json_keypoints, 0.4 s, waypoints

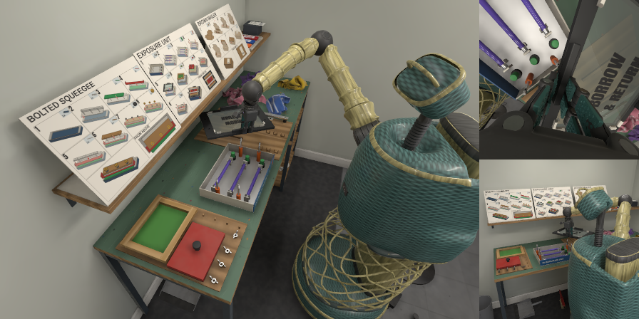R 635 -298 191, 7 -19 -98, 36 -91 20, 16. Camera 602 747 937, 4 -74 -68, -100 -8 2
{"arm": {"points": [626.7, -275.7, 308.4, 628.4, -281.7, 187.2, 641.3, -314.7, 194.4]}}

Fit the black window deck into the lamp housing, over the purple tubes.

{"arm": {"points": [576.9, -220.3, 313.2, 588.7, -230.4, 193.8, 602.7, -244.1, 198.0]}}
